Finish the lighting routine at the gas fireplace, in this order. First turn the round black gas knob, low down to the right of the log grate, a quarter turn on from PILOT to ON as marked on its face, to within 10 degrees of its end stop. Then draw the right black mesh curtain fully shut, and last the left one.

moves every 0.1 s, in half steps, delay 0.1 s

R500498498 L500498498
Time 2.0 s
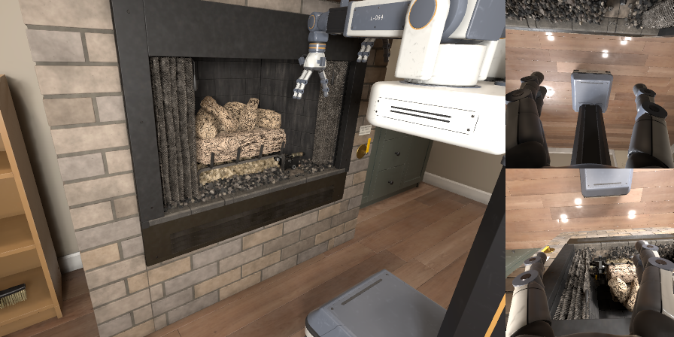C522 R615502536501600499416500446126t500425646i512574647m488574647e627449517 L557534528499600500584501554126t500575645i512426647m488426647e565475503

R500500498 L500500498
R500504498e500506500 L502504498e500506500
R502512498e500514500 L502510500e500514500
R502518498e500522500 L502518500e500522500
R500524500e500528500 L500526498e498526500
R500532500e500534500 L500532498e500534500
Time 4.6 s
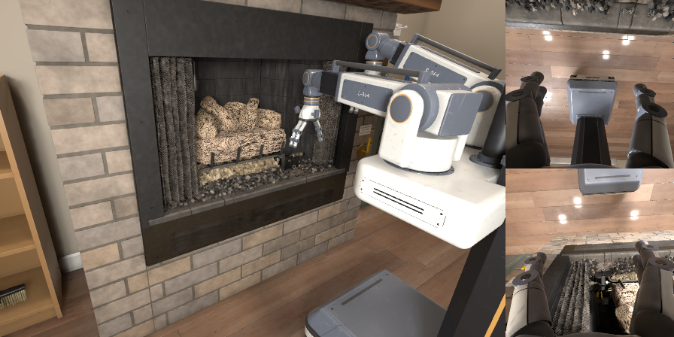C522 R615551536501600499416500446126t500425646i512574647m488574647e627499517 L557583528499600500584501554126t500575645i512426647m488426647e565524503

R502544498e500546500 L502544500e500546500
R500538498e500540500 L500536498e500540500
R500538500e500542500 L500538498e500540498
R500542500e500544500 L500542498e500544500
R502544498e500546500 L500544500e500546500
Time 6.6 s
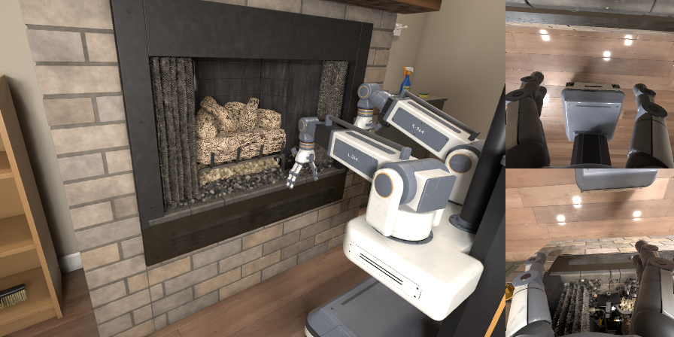C522 R615596536501600499416500446126t500425646i512574647m488574647e627543517 L557628528499600500584501554126t500575645i512426647m488426647e565568503

R500514498e500518500 L500514498e500518500
R500508500 L500506500
hold
hold
hold
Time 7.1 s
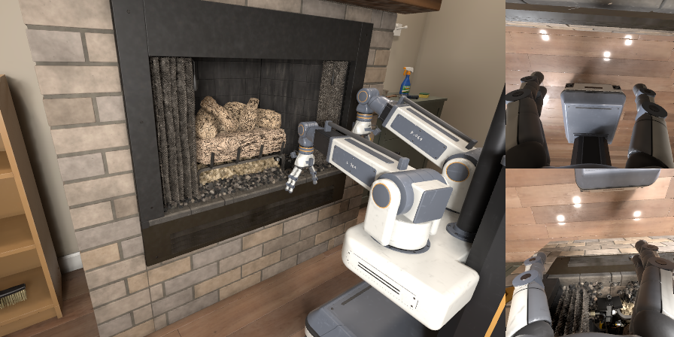C522 R615598536501600499416500446126t500425646i512574647m488574647e627545517 L557630528499600500584501554126t500575645i512426647m488426647e565570503

hold
R492502505500500502500t500503500i500497500m500497500 L489486493504502502500
R483506514502502504500t500512500i500489500m500489500 L476470484508502503500
R472510523503504506500i500488500m500488500 L463452475515504505500
R463514532505504508500t500510499i500489499m500489499 L453438468519506506500
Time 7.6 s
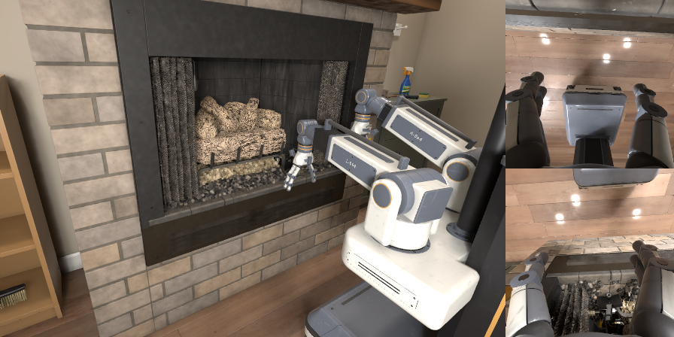C522 R612600539498600500415499447112t500435646i512564647m488564647e625546519 L552624525497600506585499552126t500575645i512426647m488426647e562566498

R455518538507506511500t500507499i500490499m500490499 L442426463521508508500
R454520541507508513500t500506500i500489500m500489500 L436420460523508510500
R452520543508510515500t500506500i500488500m500488500 L434416458523508510500
R452520543508510517500t500506500i500487500m500487500 L434416458525508510500
R452520543510510519500t500507500i500488500m500488500 L432418460525510510500
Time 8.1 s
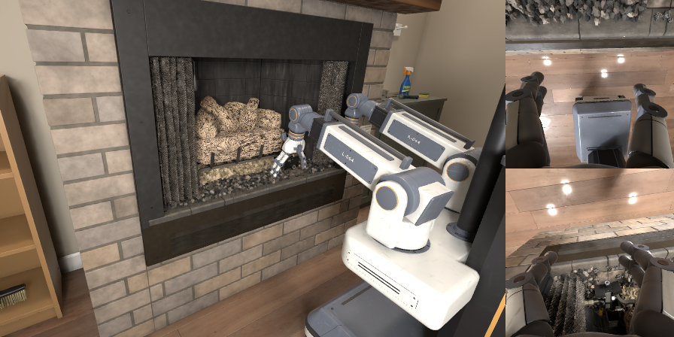C522 R599605550487599507412492453087t500444646i512548647m488548647e620550526 L535604516491596527589495545126t500575645i512426647m488426647e553552478

R452520541510510519500t500508500i500488500m500488500 L432418460525510510500
R454518541510510521500t500509500i500490500m500490500 L434416460523508510500
R457518538510510521500t500509500i500495500m500495500 L434416458523508510500
R459516536510512521500t500509500i500496500m500496500 L434418458525508510500
R461516534510512521500t500509500 L432418458525508510500
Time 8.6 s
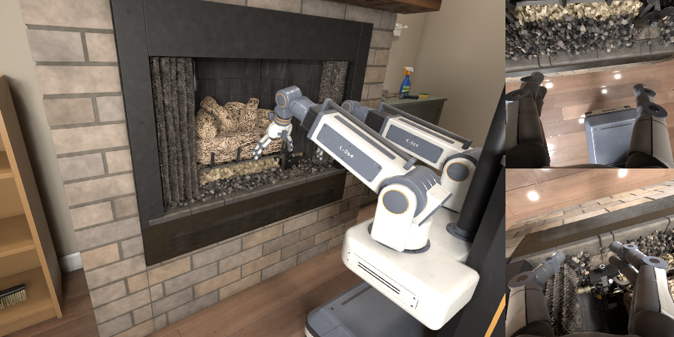C522 R585611563469594518410478462061t500457646i512536647m488536647e617557530 L515580504487585551593494535126t500575645i512426647m488426647e541540459

R463516532510512521500t500502500 L432416460525508510500
R465516532512512521500t500510499i500490499m500490499 L432416460525508510500
R465514530512510521500t500502500i500499500m500499500 L434418460523508510500
R467514529510510519500t500511499i500493499m500493499 L434418460523508510500
R469514529510512519500t500501500i500504500m500504500 L434418460525508510500
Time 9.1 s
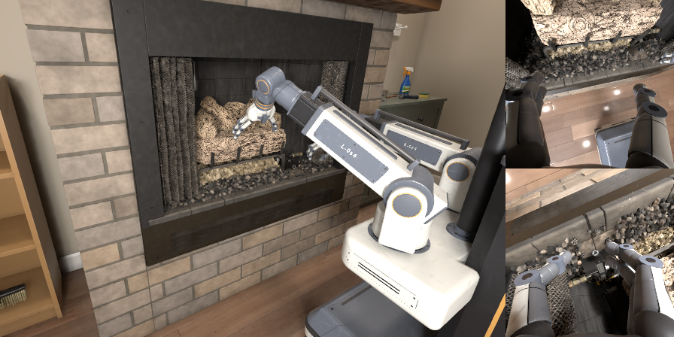C522 R576615570457586529412467467048t500465645i512531646m488531646e616565532 L499560495485573567596495528126t500575645i512426647m488426647e527528444

R468514527510512521500 L432418458525508510500
R470512525510510521500 L432418458525508510500
R470512525510510521500 L434416460525508510500
R472512525510512521500t500499500 L434418460525508508500
R474512523510512519500 L434420460525508508500
